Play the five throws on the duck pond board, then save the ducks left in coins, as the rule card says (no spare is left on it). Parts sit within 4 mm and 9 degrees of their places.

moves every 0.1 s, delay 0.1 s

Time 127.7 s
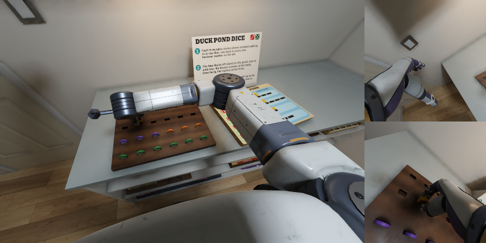C551 R450610335500600500474500597008t515534624i524557626m507558625r490540564l479540558e539563329 L375516337500600500526500403096t515512623i521394624m504394625r487393622l472396602e375521251 E485551

Rr500500497l501500498
Rl501500498
R500499500r500500497l500500498
R500495500
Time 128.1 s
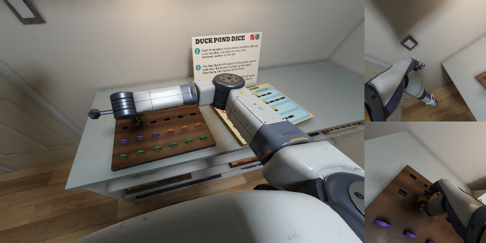C551 R450610335500600500474500597008t515534624i524557626m507558625r490540561l479540555e539563329 L375516337500600500526500403096t515512623i521394624m504394625r487393622l472396602e375521251 E485551

R500489500r500501497l500500498
R500480500e501485502
R503472500r500501498l500501498
R515466500
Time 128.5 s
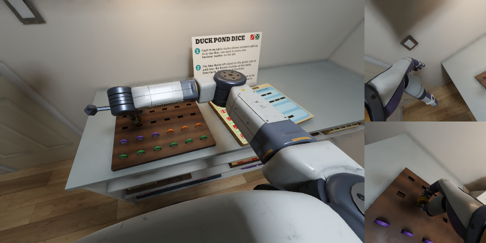C551 R450605335500600500474500597008t515534624i524557626m507558625r490541558l479540553e539560330 L375516337500600500526500403096t515512623i521394624m504394625r487393622l472396602e375521251 E485551

R529465500500499500500r500501498
R543474502
R552486502499499500500r500501499l500501499
R556496502499499500500e556498500
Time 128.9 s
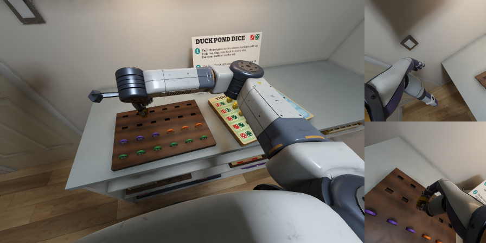C551 R463593335500600500473500596008t515534624i524557626m507558625r490542557l478541552e549554332 L375516337500600500526500403096t515512623i521394624m504394625r487393622l472396602e375521251 E485551

R557500501
R557500501500499499500
R557500501500499499500
R557500502500498499500e563500482
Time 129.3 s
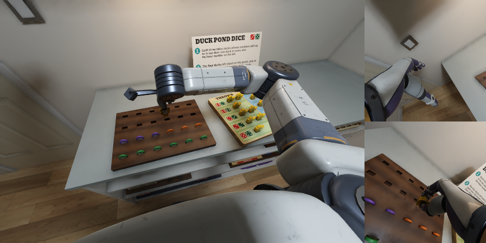C551 R487592336500600500472500596008t515534624i524557626m507558625r490542556l478542551e572554330 L375516337500600500526500403096t515512623i521394624m504394625r487393622l472396602e375521251 E485551

R557500503e562497476
R558500505
R557500506499499500500
R557501507
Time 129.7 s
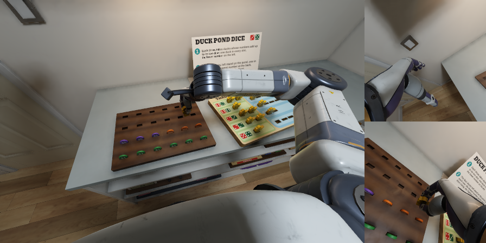C551 R510593338500600500470500595008t515534624i524557626m507558625r490542556l478542551e597554321 L376517337500600500526500403096t515512623i521394624m504394625r487393622l472396602e375521251 E485551

R556500508500499500500
R556500507t502509497i498495498m499496499r499501499
R557500506500499499500
R557499503
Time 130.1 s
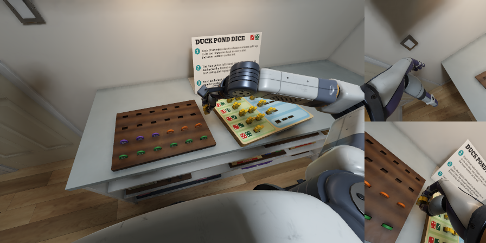C551 R533593341500600500469500595008t515534624i524557626m507558625r490543556l478542551e620554303 L375517337500600500526500403096t515512623i521394624m504394625r487393622l472396602e375521251 E485551

R557500501500499500500
R557500498500499500500
R557500496500499500500
R557500494500499500500e519492438
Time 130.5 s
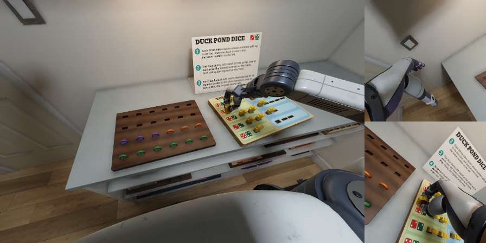C551 R556593341500600500467500594008t515534624i523557626m506558625r489543556l478542551e635551279 L375517337500600500526500403096t515512623i521394624m504394625r487393622l472396602e375521251 E485551

R557500495500499500500e513495442
R557500497500499500500e508498448
R557500499e504497455
R558500500500499500500
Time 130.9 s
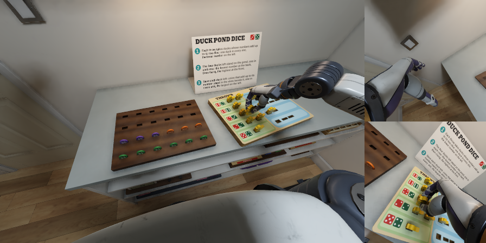C551 R579592339500600500466500594008t515534624i523557626m506558625r489543556l478542551e641548256 L375516337500600500526500403096t515512623i521394624m504394625r487393622l472396602e375521251 E485551

R558500500
R557501501500499499500
R555503501500499499500
R551510501
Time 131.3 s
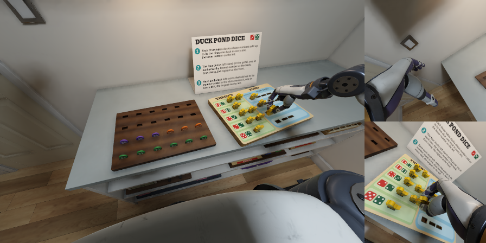C551 R603593340500600500465500594008t515534624i523557626m506558625r489543556l478542551e641547242 L375516337500600500526500403096t515512623i521394624m504394625r487393622l472396602e375521251 E485551

R545517501500499500500e499503493
R529523501e500506496
R514524500e500504499
R504518500
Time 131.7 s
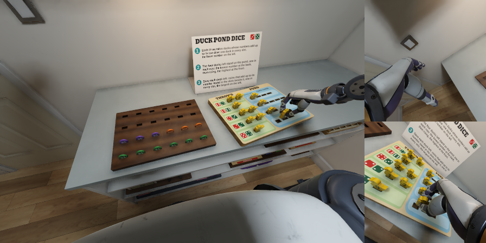C551 R618599340500600500464500593008t515534624i523557626m506558625r489543556l478542551e641548238 L375516337500600500526500403096t515512623i521394624m504394625r487393622l472396602e375521251 E485551

R501510500t501508498
R500504500
hold
hold
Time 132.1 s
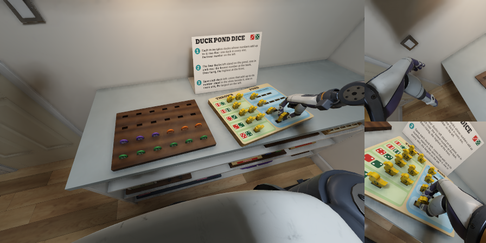C551 R619603340500600500464500593008t515534624i523557626m506557625r489543556l478542551e641548238 L375516337500600500526500403096t515512623i521394624m504394625r487393622l472396602e375521251 E485551

hold
R499501500
R499503500500501500500
R499505501500502500500
R500506501
